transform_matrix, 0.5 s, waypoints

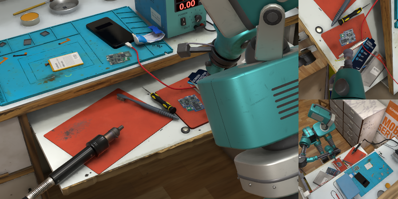R 393 -58 84, 42 18 -89, 91 -15 40, 40. Camera -422 440 772, 73 -32 -61, -44 -89 -7
matrix: 0.060 0.907 0.417 0.393 0.973 -0.146 0.176 -0.058 0.221 0.395 -0.892 0.084; gripper: 0.040

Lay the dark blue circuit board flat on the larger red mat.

matrix: 0.106 0.989 0.107 0.424 0.993 -0.111 0.042 -0.040 0.053 0.101 -0.993 0.030
